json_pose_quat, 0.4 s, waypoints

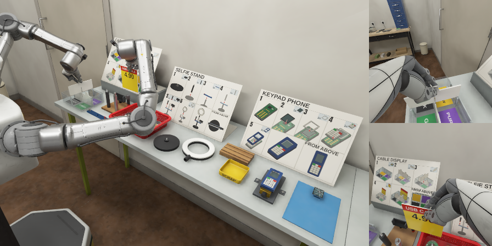R 662 -127 276, 9 54 -83, 100 -2 9, 0, tips 17 43 134, 26 57 136, 7 57 135, -11 47 60. L 568 232 146, 48 10 -87, 9 -99 -6, 0, tips 17 -42 134, 26 -56 135, 7 -57 135, -11 -47 60. Base. Camera -169 -1055 705, 70 48 -52, 59 -80 5
{"right": {"position": [0.662, -0.127, 0.276], "rotation": [0.167, -0.676, -0.678, -0.234], "gripper": 0.000, "thumb": [0.017, 0.043, 0.134], "index": [0.026, 0.057, 0.136], "middle": [0.007, 0.057, 0.135], "ring": [-0.011, 0.047, 0.060]}, "left": {"position": [0.568, 0.232, 0.146], "rotation": [0.041, -0.967, -0.037, -0.249], "gripper": 0.000, "thumb": [0.017, -0.042, 0.134], "index": [0.026, -0.056, 0.135], "middle": [0.007, -0.057, 0.135], "ring": [-0.011, -0.047, 0.060]}, "base": [0.000, 0.000, 0.000]}

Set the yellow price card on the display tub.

{"right": {"thumb": [0.011, 0.057, 0.129], "index": [0.023, 0.051, 0.132], "middle": [0.006, 0.051, 0.132], "ring": [-0.011, 0.046, 0.060]}, "left": {"position": [0.568, 0.232, 0.141], "thumb": [0.015, -0.055, 0.130], "index": [0.024, -0.050, 0.133], "middle": [0.006, -0.052, 0.132], "ring": [-0.011, -0.046, 0.060]}}
